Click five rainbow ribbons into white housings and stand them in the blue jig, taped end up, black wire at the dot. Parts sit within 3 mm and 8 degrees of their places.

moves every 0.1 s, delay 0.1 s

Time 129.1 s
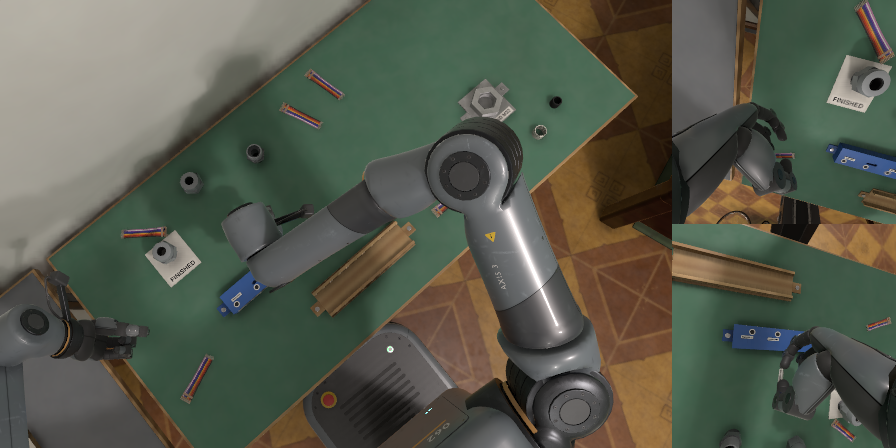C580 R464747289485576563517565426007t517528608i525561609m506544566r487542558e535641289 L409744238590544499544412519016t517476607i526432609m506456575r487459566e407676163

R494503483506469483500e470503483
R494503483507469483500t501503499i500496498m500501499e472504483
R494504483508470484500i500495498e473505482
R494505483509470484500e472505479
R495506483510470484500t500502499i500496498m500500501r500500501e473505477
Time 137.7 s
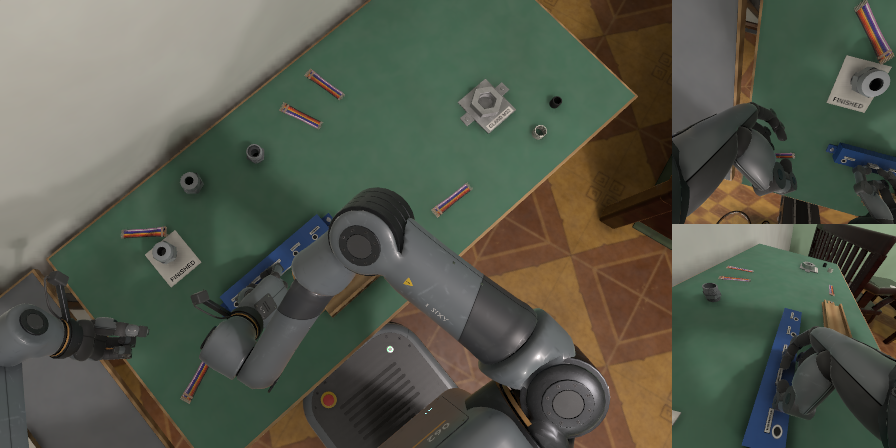C580 R457764264470592526583511554008t517528608i525560609m506544569r487542561e508663274 L409744238590544499544412519016t517476607i526432609m506456575r487459566e407676163

hold
hold
hold
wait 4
R501502501500500499500
R501502501501499499500
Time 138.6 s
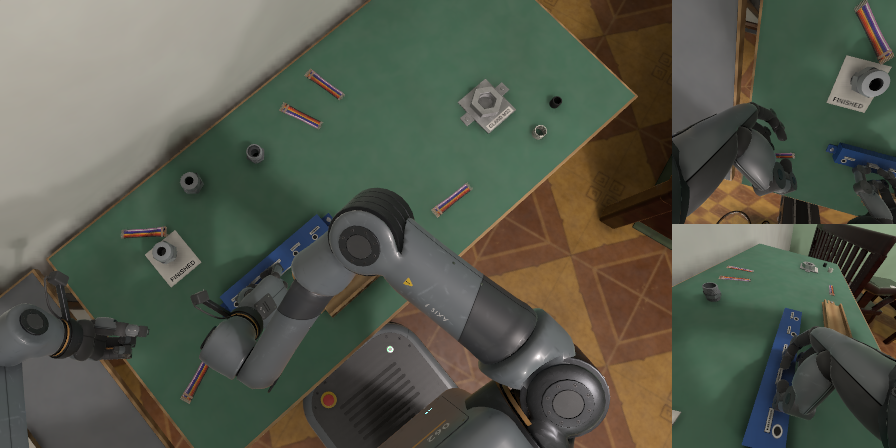C580 R457764264471592526583511554008t517528608i525560608m506544569r487542561e508663274 L409744238590544499544412519016t517476607i526432609m506456575r487459566e407676163

R501502500
Rt501503498i500498500
R500501501
R500501501500500499500
Rt501503498
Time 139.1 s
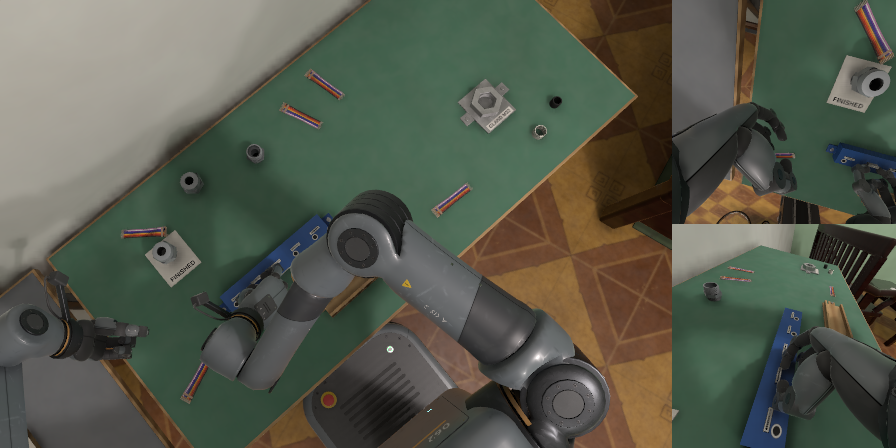C580 R457765263471592527583510555008t517528608i525560609m506544569r487542561e507664273 L409744238590544499544412519016t517476607i526432609m506456575r487459566e407676163

Rt501504498m500500499
Ri500497499r500500499
Rm500500498r500500498
hold
Rm500501498
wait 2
R500500501
R500499501500500501500
R501498501499501502500
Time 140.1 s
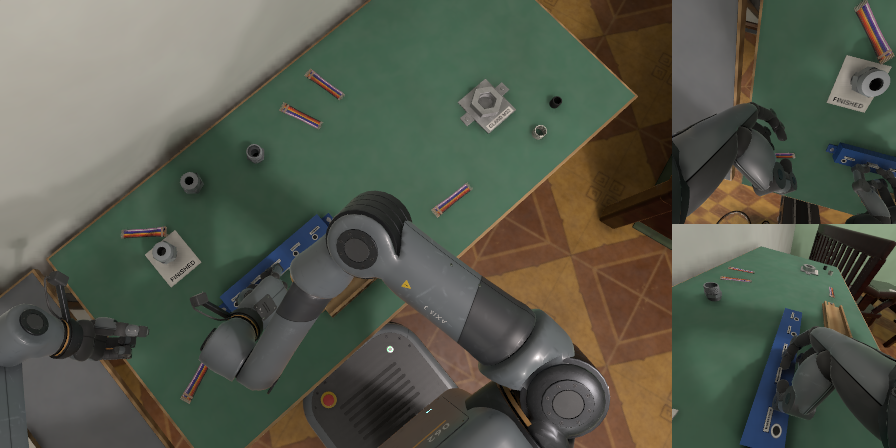C580 R457765263472592527583509555008t517528608i525560609m506545566r487542559e507664273 L409744238590544499544412519016t517476607i526432609m506456575r487459566e407676163

R501497501497501503500
R501498500497500504500t501502498i500498499m500499501
R500499500497500504500m500499502r500500501
Ri500497499
Rm500500502r500500502
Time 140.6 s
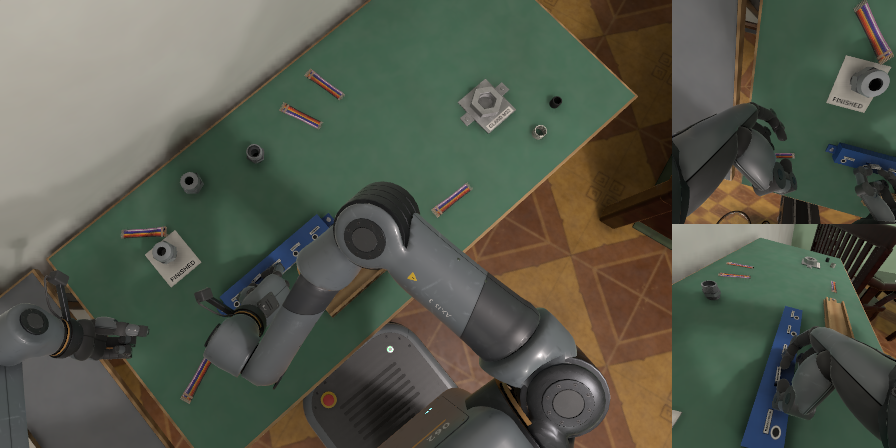C580 R457764264467591523582516554007t518529607i525561610m506544566r487542559e510662276 L409744238590544499544412519016t517476607i526432609m506456575r487459566e407676163

hold
hold
hold
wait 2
R500499499501502499500
R500499498503503497500
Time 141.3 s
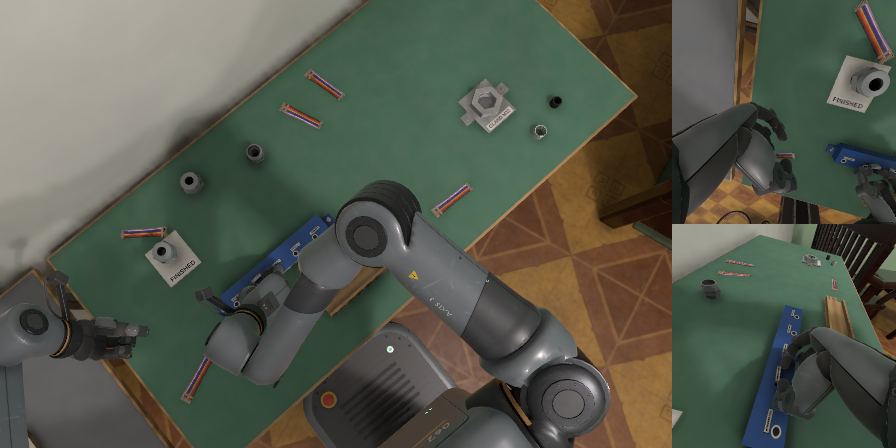C580 R457764264467591523582516554007t518529607i525561610m506544568r487542561e510662276 L409744238590544499544412519016t517476607i526432609m506456575r487459566e407676163

R500500498504504495500
R499500497505505494500
R499500497505505495500
R500500498503503497500t500501500i500496498
R500500499
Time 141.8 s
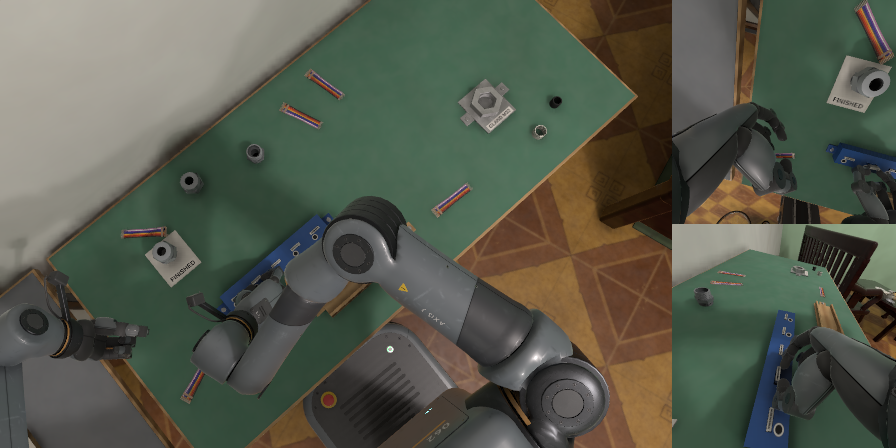C580 R457763263476592532587506548007t518529607i525561610m506544568r487542561e505665271 L409744238590544499544412519016t517476607i526432609m506456575r487459566e407676163

R500500500501501499500e497497495
Re498499497
R500500500500500500500
hold
hold
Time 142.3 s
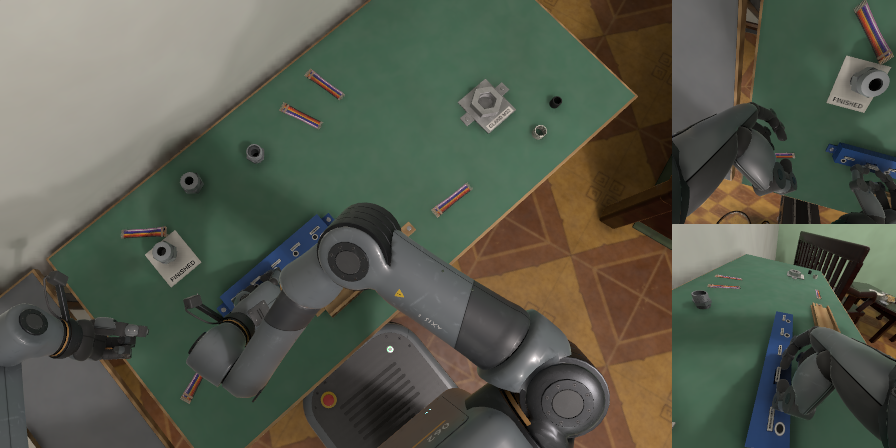C580 R457764262478592534588504547007t517529608i525561610m506544568r487542561e504665270 L409744238590544499544412519016t517476607i526432609m506456575r487459566e407676163

R500499500
hold
hold
hold
R500500501499499501500
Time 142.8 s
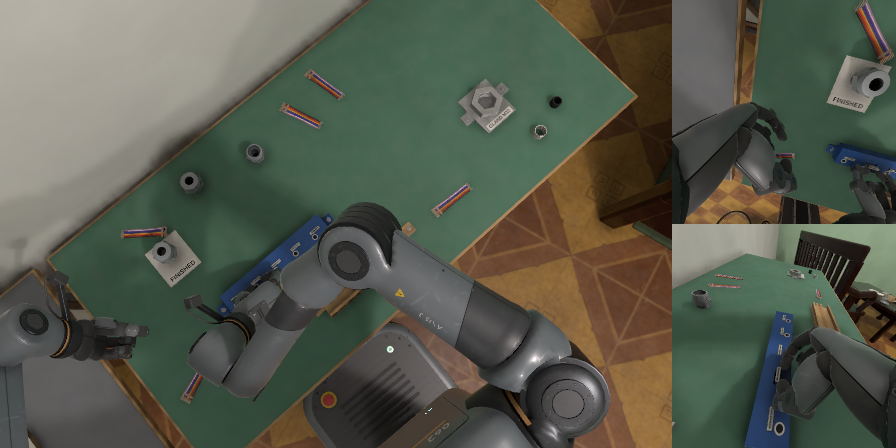C580 R457763262478592533588504547007t517529608i525561610m506544568r487542561e504665270 L409744238590544499544412519016t517476607i526432609m506456575r487459566e407676163

R500500501499499502500
R501501501498499502500
R501501500498499502500
R501502500499499502500
R500502500499499501500
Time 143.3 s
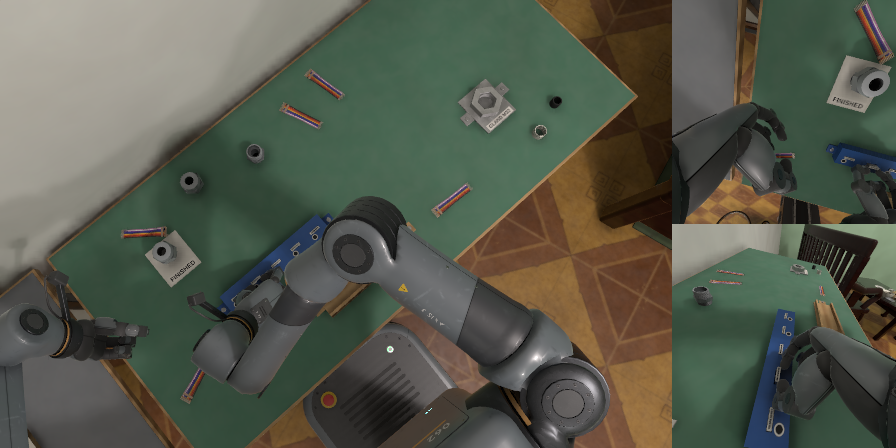C580 R457764263475592531587508548007t517529608i525561610m506544568r487542561e506665272 L409744238590544499544412519016t517476607i526432609m506456575r487459566e407676163

R500502501
hold
hold
hold
hold
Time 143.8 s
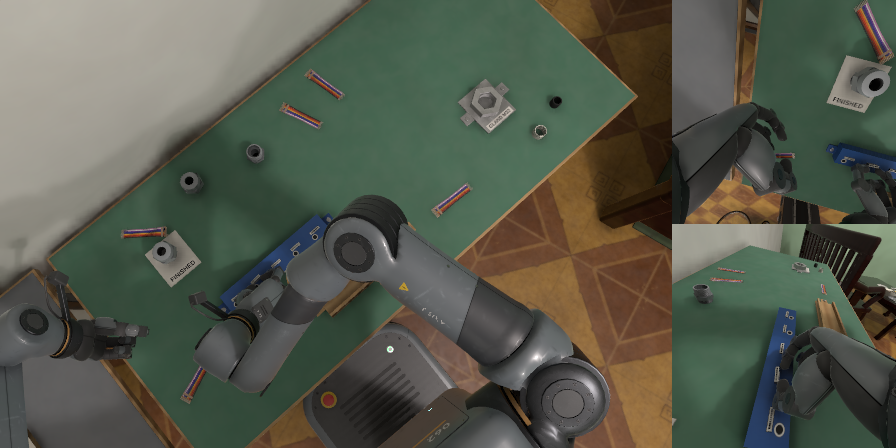C580 R457765263474592530587509549007t517528608i525560609m506544568r487542561e506665272 L409744238590544499544412519016t517476607i526432609m506456575r487459566e407676163

hold
hold
hold
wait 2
R500499500
R500497499
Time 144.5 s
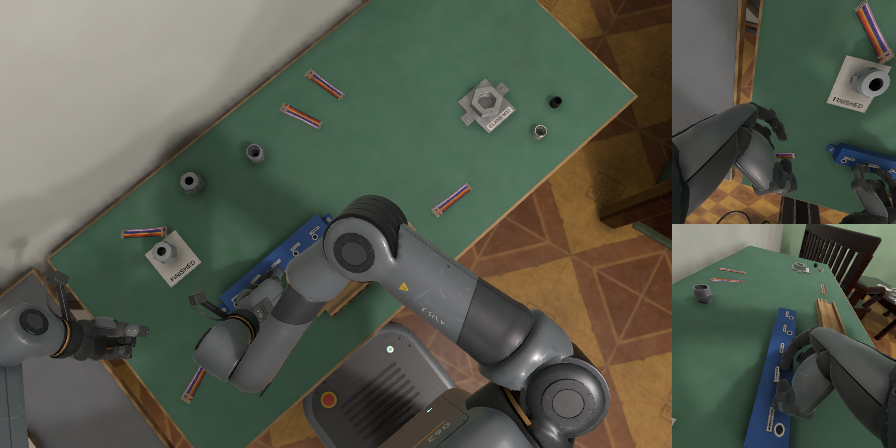C580 R457765263474592530587509549007t517529608i525560609m506544568r487542561e506665272 L409744238590544499544412519016t517476607i526432609m506456575r487459566e407676163

R501497499501501500500
R501498499501503499500
R501498499501505499500
R501499498501505499500
R501500499501504499500
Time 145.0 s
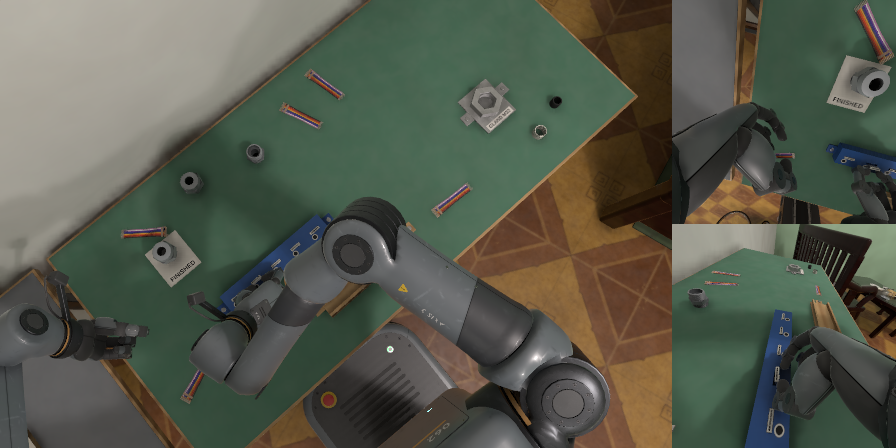C580 R458763262477592532589507545007t517529608i525560609m506544568r487542561e506665271 L409744238590544499544412519016t517476607i526432609m506456575r487459566e407676163

hold
hold
R500500499
hold
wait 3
R500500500501500501500
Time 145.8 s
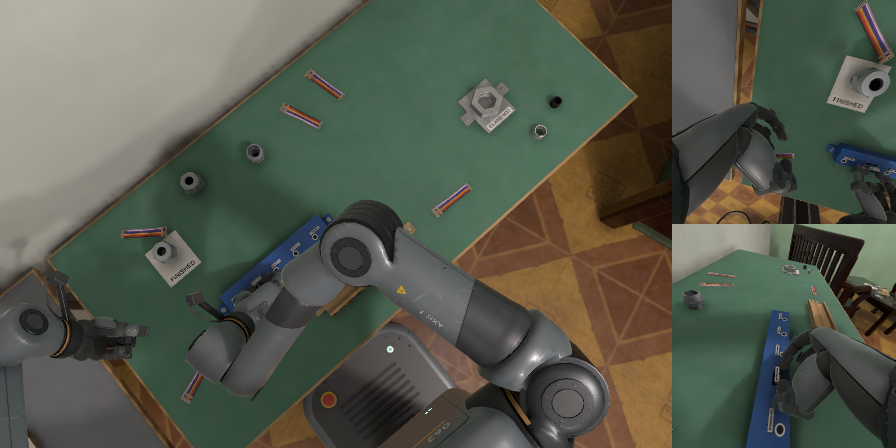C580 R458763262478592534590506542007t517529608i525560609m506544568r487542561e505666271 L409744238590544499544412519016t517476607i526432609m506456575r487459566e407676163

R500500500503500502500
R500501500505500503500
R500501500506500505500
R501502500507500506500
R501502500508500506500e496498494
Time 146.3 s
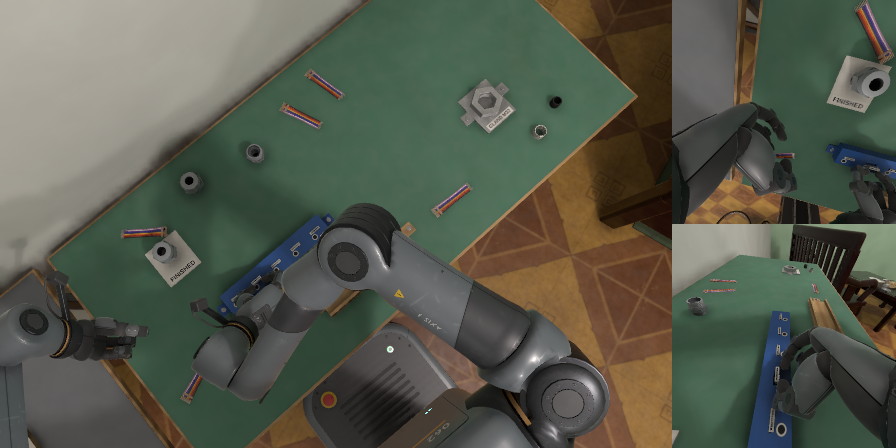C580 R458764262473587540590508543007t517529608i525560609m506544568r487542561e504666270 L409744238590544499544412519016t517476607i526432609m506456575r487459566e407676163

R500502500507500506500
R500501500506500506500
R500502499505500504500
R500501500504500502500
hold
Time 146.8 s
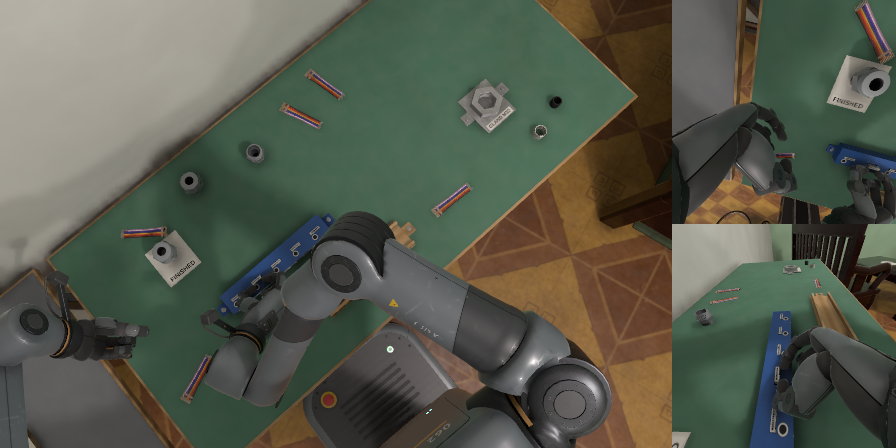C580 R457764263465579550589512544007t517529608i525560609m506544568r487542561e502666267 L409744238590544499544412519016t517476607i526432609m506456575r487459566e407675163

R500500500500500501500
hold
hold
hold
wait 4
R500501500500501500500
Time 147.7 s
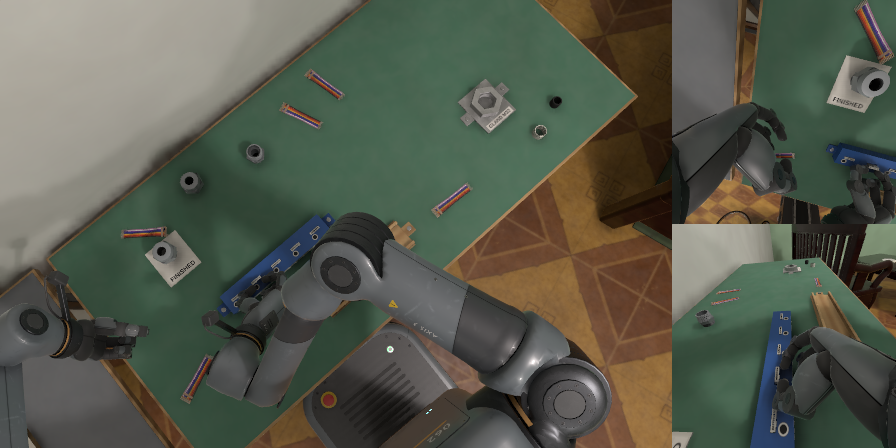C580 R457764263464578551589512544007t517529608i525560609m506544568r487542561e502666266 L409744238590544499544412519016t517476607i526432609m506456575r487459566e407675163

R500502500
hold
R500502500
Rt500503499i500496498
Rt499503499
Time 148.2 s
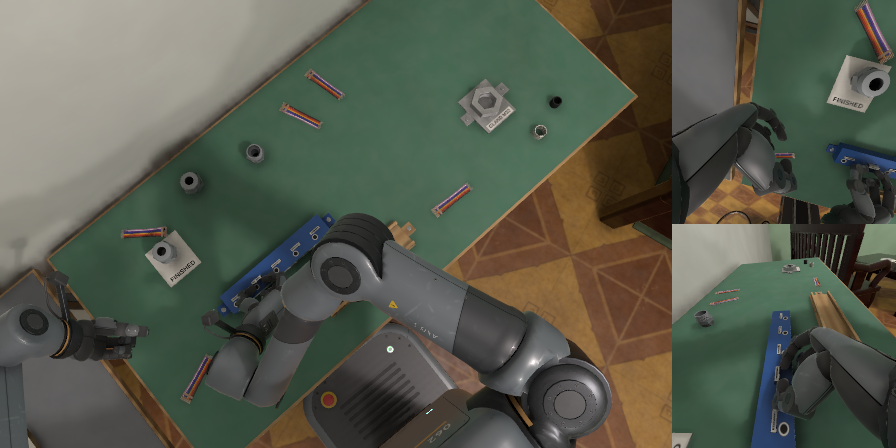C580 R457765263464578551589512543007t518529607i525561610m506544568r487542561e502667266 L409744238590544499544412519016t517476607i526432609m506456575r487459566e407675163

Rm500500499r500500499
Rt500503500i500497499
R501501500m500500498r500500498
Rt500502500i500498500m500500498
Rt500502500i500498500
Rt499503500i500498500r500500499
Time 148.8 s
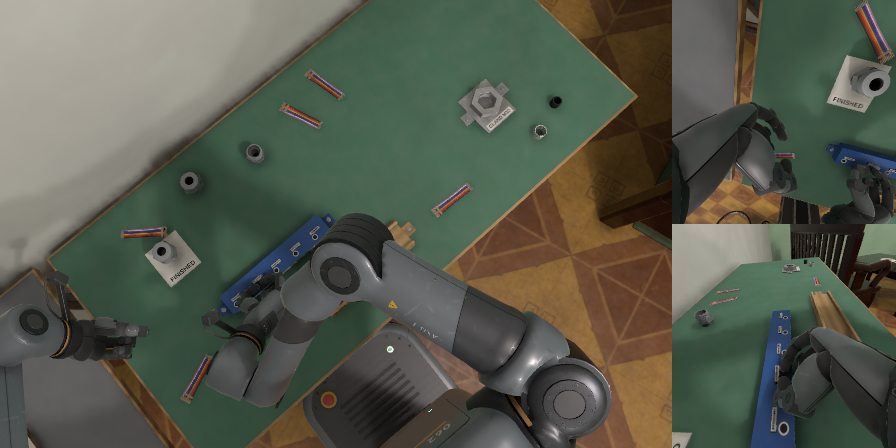C580 R457765263464578551589512543000t518533606i525555607m506544566r487542559e502667266 L409744238590544499544412519016t517476607i526432609m506456575r487459566e407675163

Ri500498500m500500499
Rt499503500i500498500
Ri500498500
R500500500t499502500i500498500
Rt499502500r500501500
Ri500498499
Rt500502500
hold
Ri500499500
R500498500t499496502i500506502m500500503r500499503
R500496500t499490503i501514502m500499507r500498507
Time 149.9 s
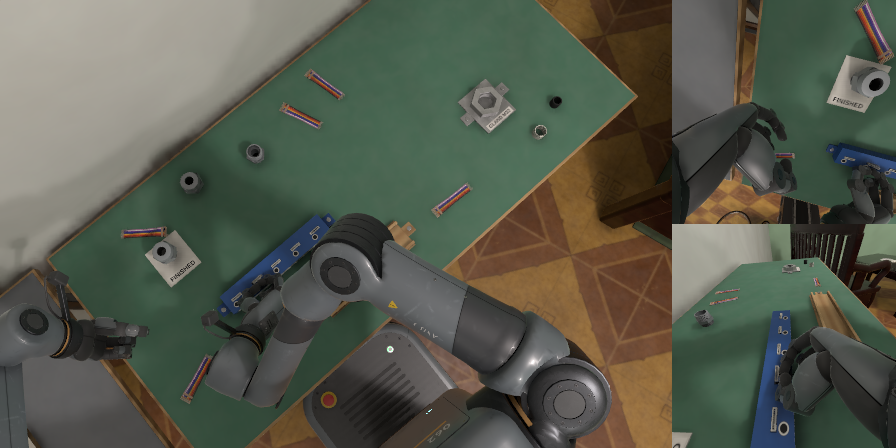C580 R457765263465578551589512543000t518538606i524551607m506544565r487543558e502667266 L409744238590544499544412519016t517476607i526432609m506456575r487459566e407675163

R500493501t499487502i501517502m500500509
R500492501r500499505
R500494500t500495499i501506500r500500503
R501497500t500498499
Rr500500501
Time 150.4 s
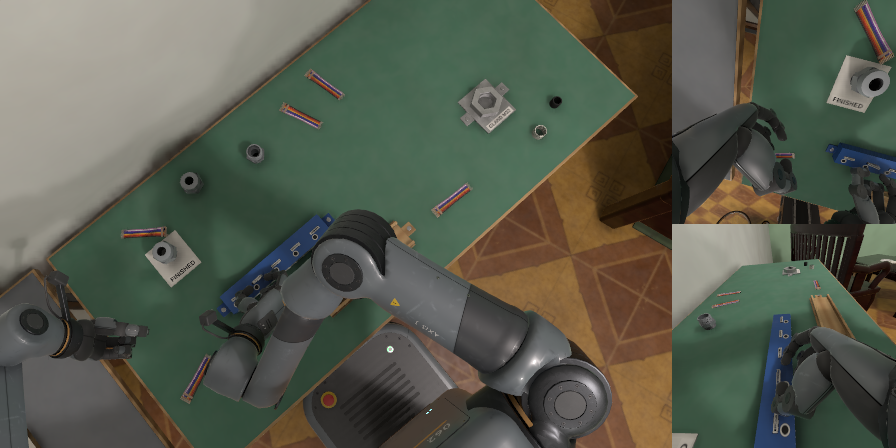C580 R457762263464578551589512543015t517525608i526568609m506544574r487540566e503665267 L409744238590544499544412519016t517476607i526432609m506456575r487459566e407675163

R500499500
hold
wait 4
R499500500499500501500
R497500500499500502500
R495500501498500503500
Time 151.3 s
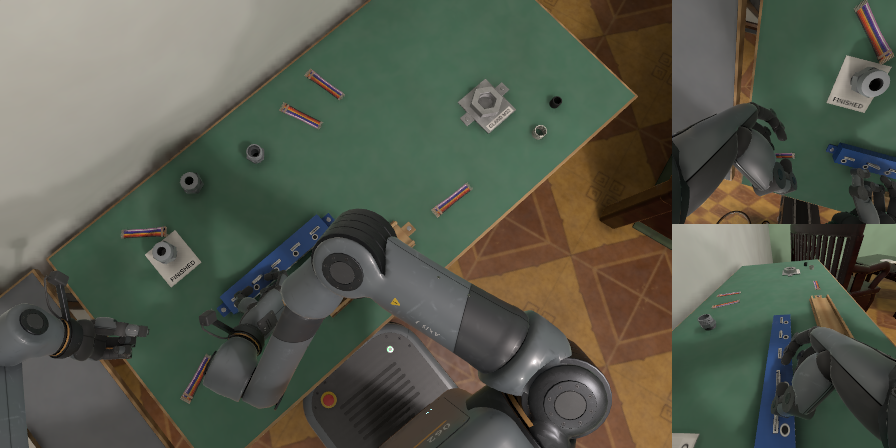C580 R457761263464578551589513543015t517524607i526568609m506544574r487540567e503664267 L409744238590544499544412519016t517476607i526432609m506456575r487459566e407675163

R493501501496500504500
R492501501496500504500
R492502501496500504500
R494503501497500503500
R496503501498500502500
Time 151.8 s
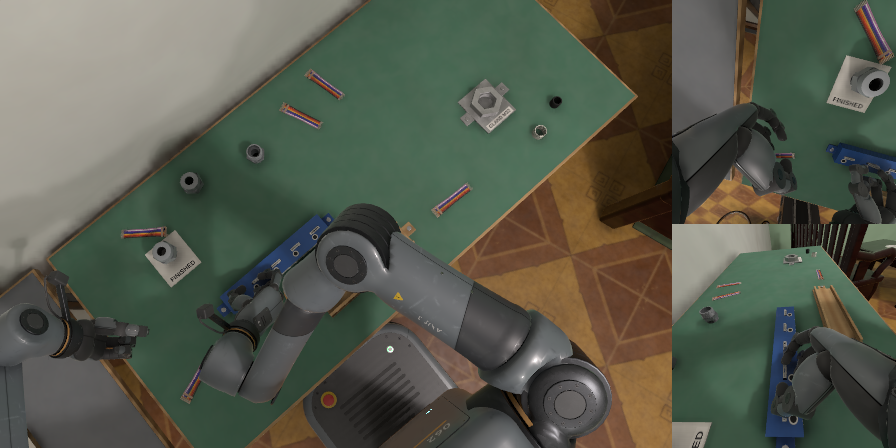C580 R453762263459579546588521542015t517524607i526568609m506544574r487540567e504664269 L409744238590544499544412519016t517476607i526432609m506456575r487459566e407675163

R498504500
R499504500500500501500
R500503500
R500503499
R500504499
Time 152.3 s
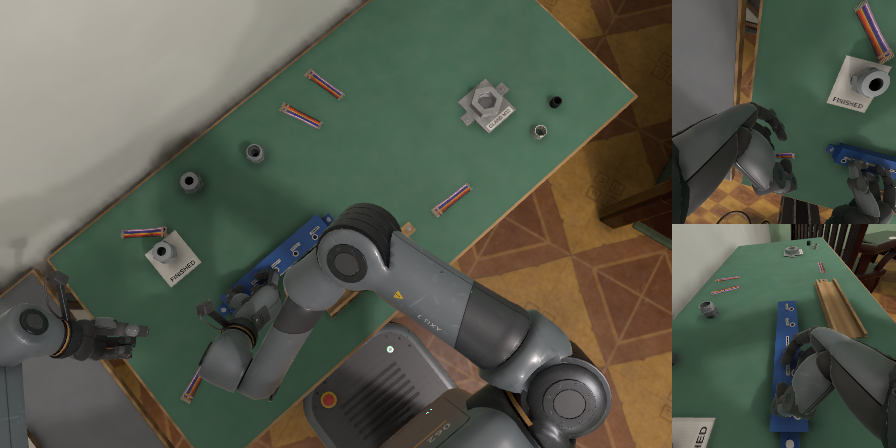C580 R452764263457578545588524542015t517524607i526568609m506544574r487540567e504665269 L409744238590544499544412519016t517476607i526432609m506456575r487459566e407675163

R500505499i500501501
R500505499
R500505499
Ri500502502
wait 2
R500504499i500503503
R500502499
R501499500500500499500
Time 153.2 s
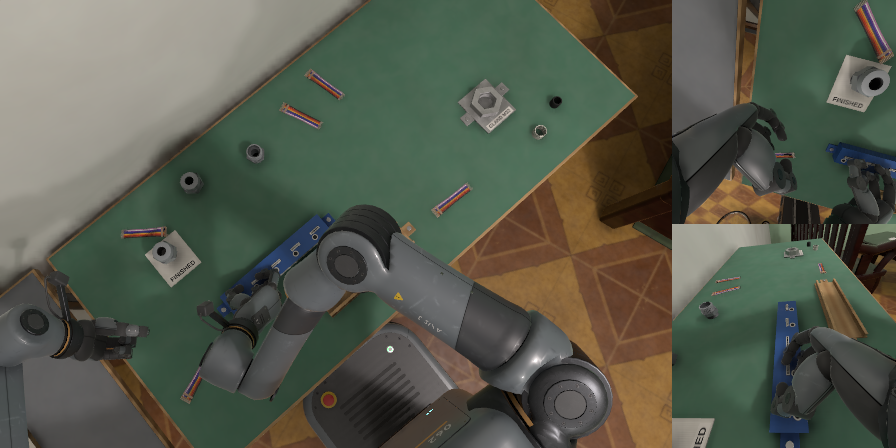C580 R452764263458578545588523542015t517524607i526567608m506544574r487540567e504666269 L409744238590544499544412519016t517476607i526432609m506456575r487459566e407675163

R502498501501500498500i500503502
R504497503503500497500
R506497505504500495500
R505498505504500495500i500499499
R504500504504500496500
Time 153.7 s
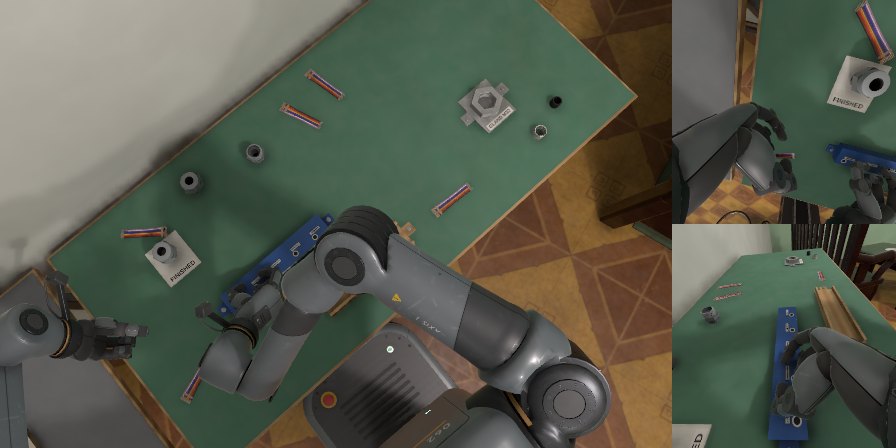C580 R454763264462579548589517543017t517524607i526570611m506544574r487540567e503665268 L409744238590544499544412519016t517476607i526432609m506456575r487459566e407675163

hold
Ri500499499
hold
hold
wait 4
R500498500 L500496502502496499500t500502500i500497500
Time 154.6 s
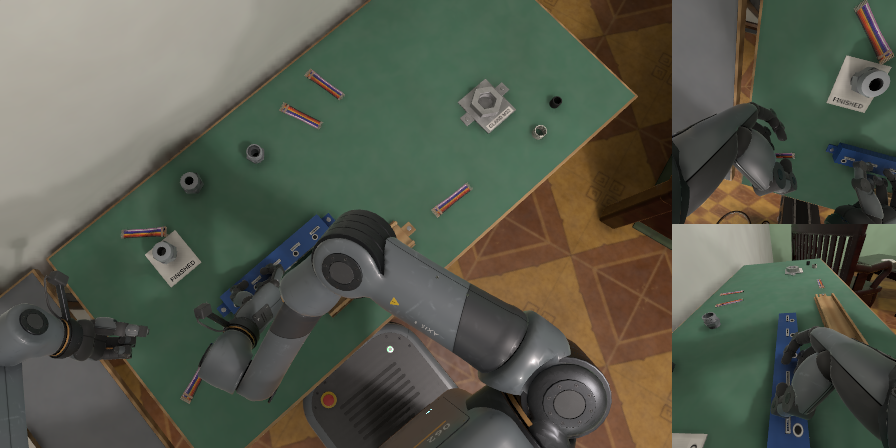C580 R455763266464578551589512543016t517524607i526569609m506544574r487540567e503666267 L409744238590544499544412519016t517476607i526432609m506456575r487459566e407675163

R500496500 L499492506504492497500
R500491500 L498488509506486495500
R501488500 L497484513508479493500
R501489500 L496483517510473490500
R500492499 L496484519510470487500
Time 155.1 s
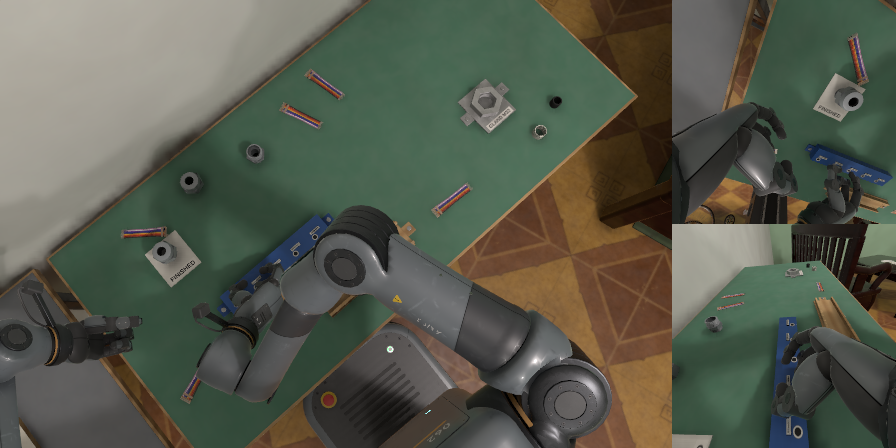C580 R455759266464578551589512543016t517524607i526569609m506544574r487540567e503664268 L408738244590535527531407519019t517478607i526429609m506456575r487459566e407676157

R499495500 L495487519509469485500
L494490518508469483500
L494493517507469482500
L495495517505470480500
L494496516504471478500e504508486
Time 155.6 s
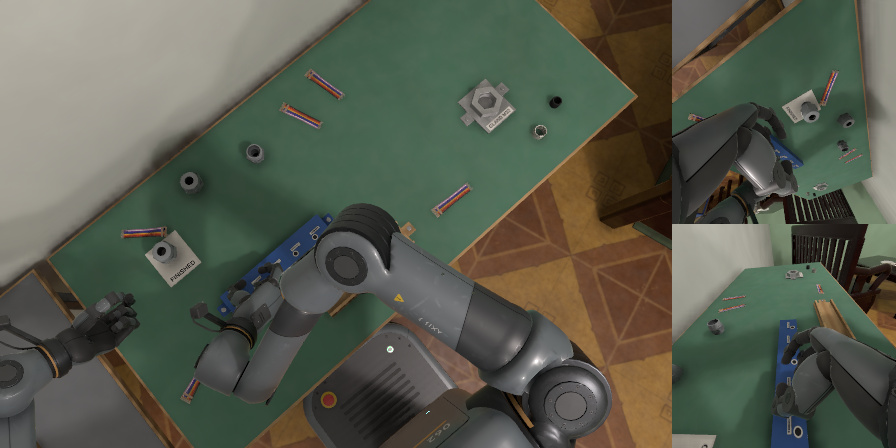C580 R455757266464578551589512543016t517524607i526569609m506544574r487540567e504662268 L404731256565504576493401512019t517478607i526429609m506456575r487459566e408680146

L494497516503471478500e504510488
L494498515502472477500e505512488
L494499514501473476500
L493500514500474475500
L493500514500475474500
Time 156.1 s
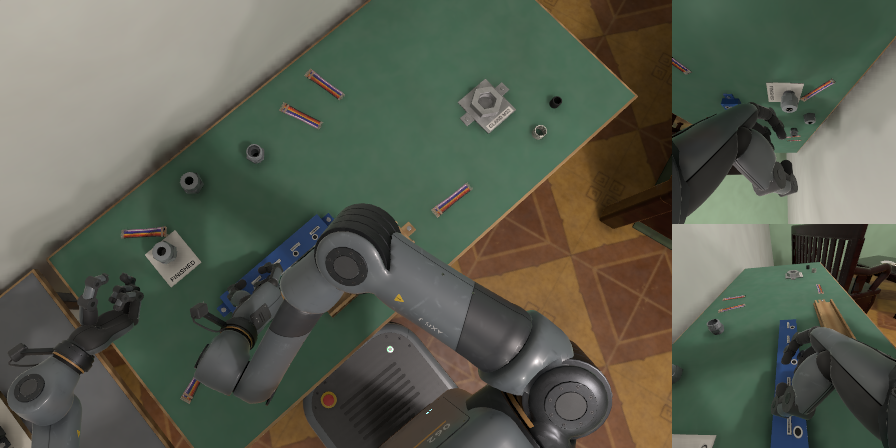C580 R455757266464578551589512543016t517524607i526569609m506544574r487540567e504662268 L398729265515483597450414493019t517478607i526429609m506456575r487459566e411686139

L493501513500475473500
L494501513499476473500
L494502512499477473500
L493502512499478472500
L493503512498478472500
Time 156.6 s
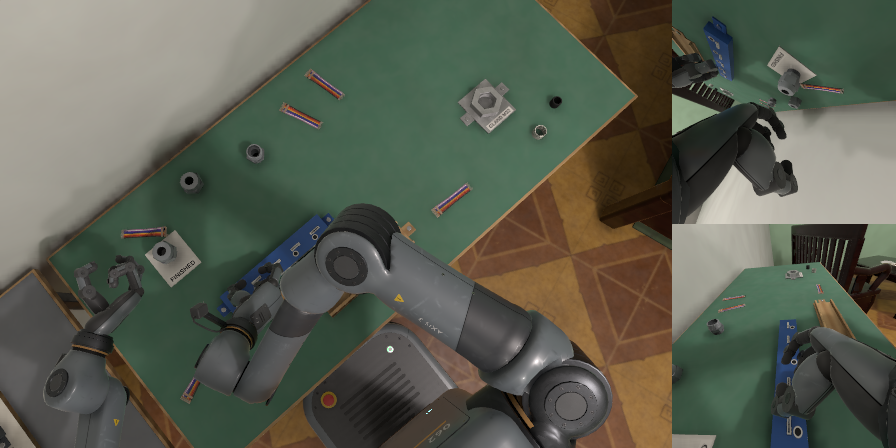C580 R455757266464578551589512543016t517524607i526569609m506544574r487540567e504662268 L392730272463491592423447464019t517478607i526429609m506456575r487459566e414695138

L493503512497478472500
L494504511497479471500
L494504511497479471500
L494506511497480471500
L494506511497480471500
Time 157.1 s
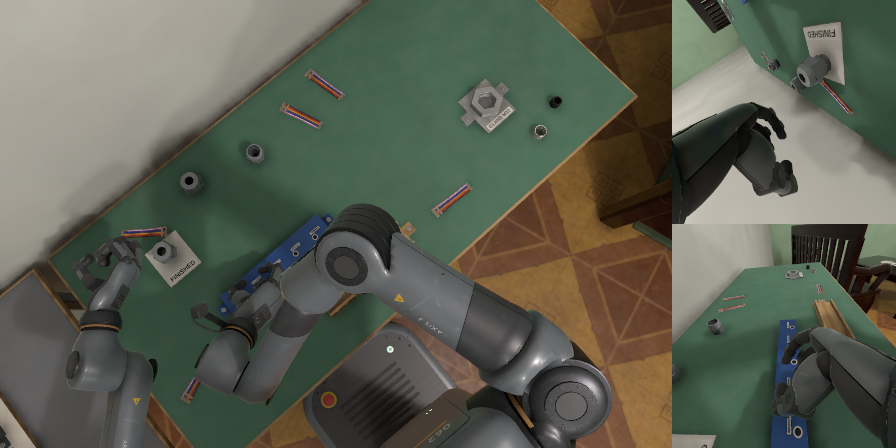C580 R455757266464578551589512543016t517524607i526569609m506544574r487540567e504662268 L387733278433524570426487434019t517478607i526429609m506456575r487459566e417705142

L493507511496480471500
L494508510496480471500e508517524
L495509510495480471500e508516526
L495511510494480471500
L495511510494480471500
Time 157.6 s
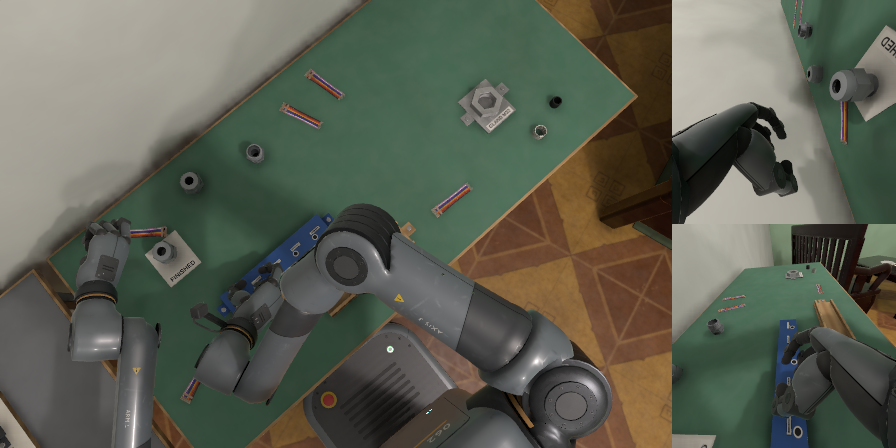C580 R455757266464578551589512543016t517524607i526569609m506544574r487540567e504662268 L384740282437566541457515411019t517478607i526429609m506456575r487459566e421713154

L495513510494480471500
L495516509493480471500
L496518509492481472500
L497521509491482473500
L497524508491483475500
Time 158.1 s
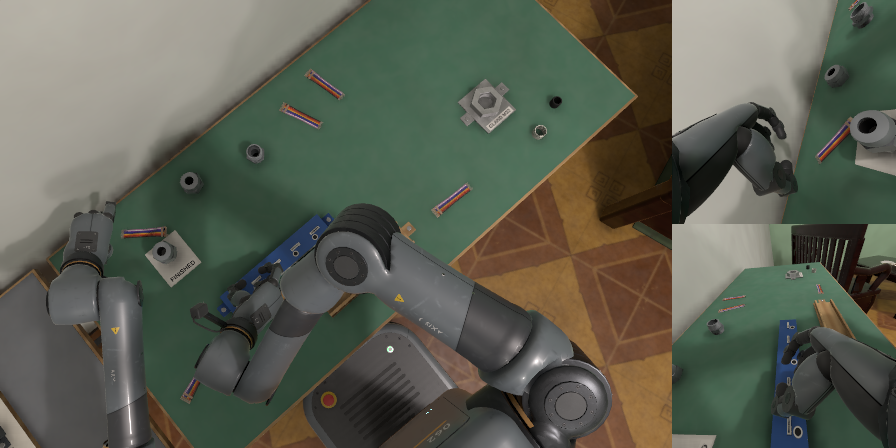C580 R455757266464578551589512543016t517524607i526569609m506544574r487540567e504662268 L382750286472595513502514401019t517478607i526429609m506456575r487459566e423715171

L498525506493486480500
L499522505495490486500
L499516503497494492500
L500509501
L500504499500499500500
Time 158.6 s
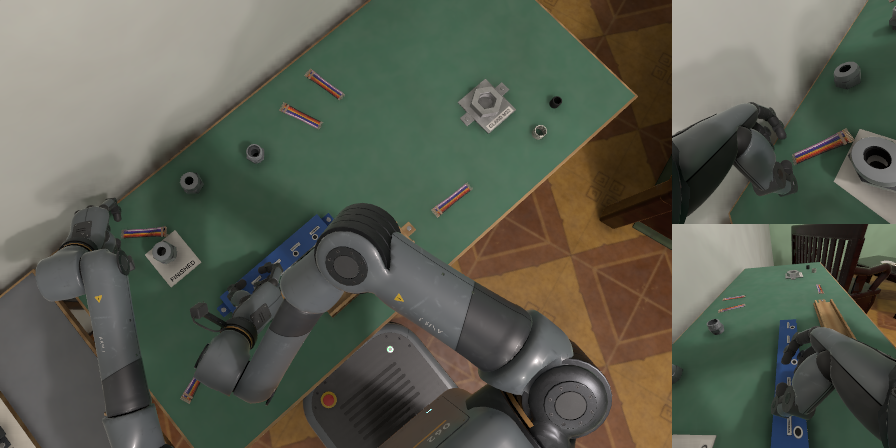C580 R455757266464578551589512543016t517524607i526569609m506544574r487540567e504662268 L383761288500600500524500403019t517478607i526429609m506456575r487459566e426712185

L500501499500500500500
L500500500
hold
hold
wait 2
L499503500
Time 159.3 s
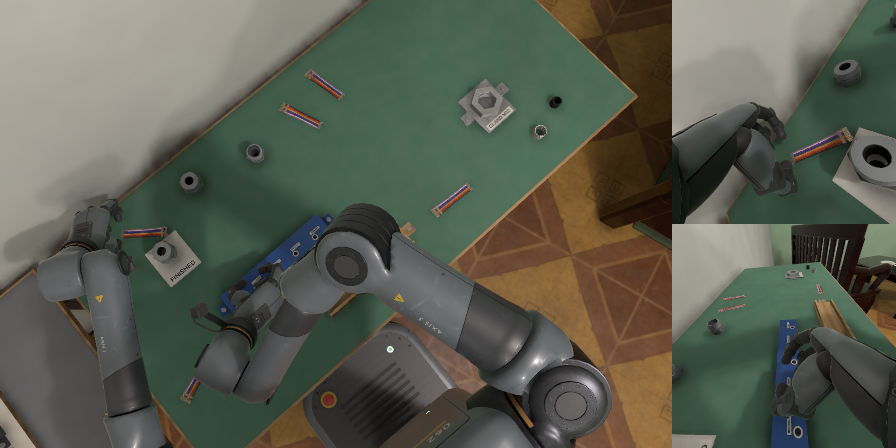C580 R455757266464578551589512543016t517524607i526569609m506544574r487540567e504662268 L383762288500600500524500403019t517478607i526429609m506456575r487459566e426713185

L499506501
L499510501
L499513501
L499514501
L500511500
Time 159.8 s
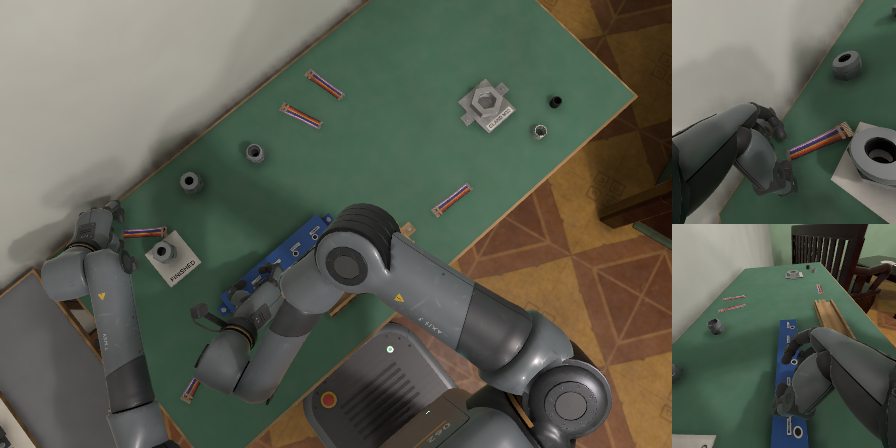C580 R455757266464578551589512543016t517524607i526569609m506544574r487540567e504662268 L382767289500600500524500403019t517478607i526429609m506456575r487459566e427713186

L500507500
L500505500
hold
hold
Lt501497500i500503500
Lt500495500i499505500
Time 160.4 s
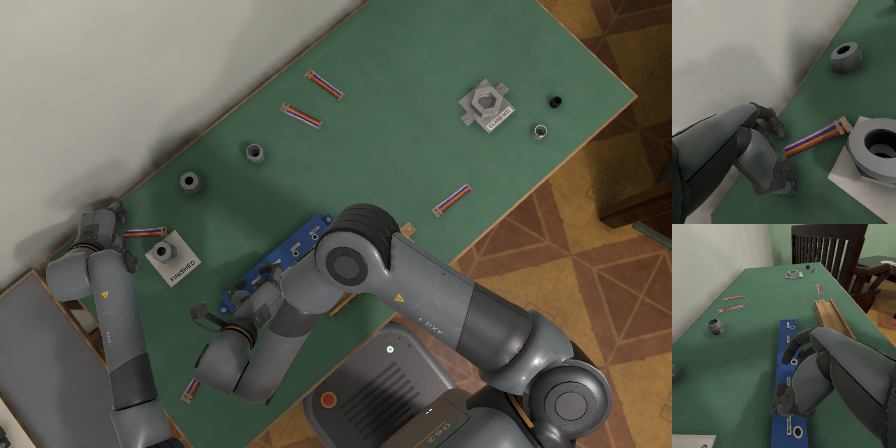C580 R455757266464578551589512543016t517524607i526569609m506544574r487540567e504662268 L382770289500600500525500403019t517478607i526429609m506456575r487459566e428713187

hold
Lt500497500i500505500
Li499505500
Lt500499500i499505500
Lt500498500i499505500
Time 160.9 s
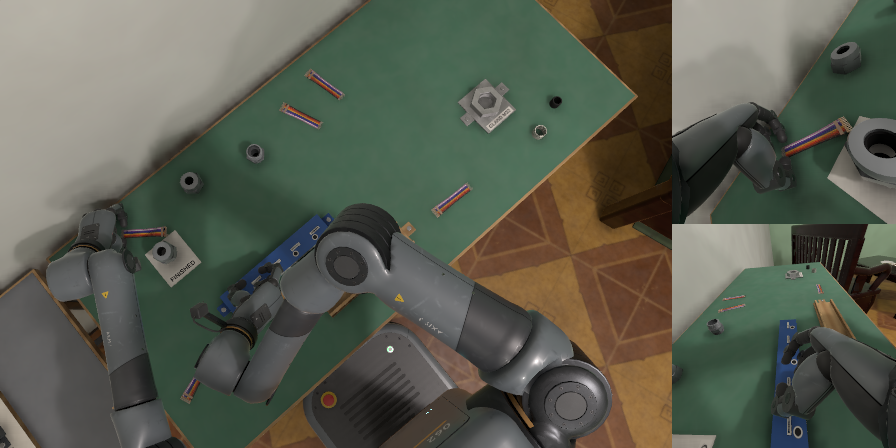C580 R455757266464578551589512543016t517524607i526569609m506544574r487540567e504662268 L382770289500600500524500403010t517473608i525437609m506456575r487459566e428713187

Lt500497500i499505500
Lt500496500i499505500
Li499505500
Lt500501500i500501500
Lt501498499i500503498m500500499r500500499
